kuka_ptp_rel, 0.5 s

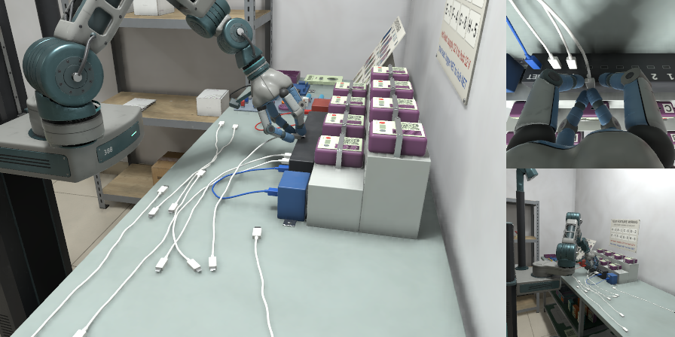R joints 44 -102 32 107 30 17 -5, 562 194 897, 58 3 -81, 55 73 41, 12, tips 0 -28 157, 32 0 157, 0 3 156, -12 0 158. Torso joints 576. Base. Camera 743 -795 1276, -26 86 -44, 96 28 -1

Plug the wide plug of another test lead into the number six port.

GRIP(7.8)
SET_thumb({thumb_x 0.0, thumb_y 6.8, thumb_z 0.5})
SET_index({index_x -9.0, index_y 0.0, index_z 0.5})
SET_middle({middle_x 0.0, middle_y 21.8, middle_z 14.9})
SET_ring({ring_x -17.6, ring_y 0.0, ring_z 13.5})
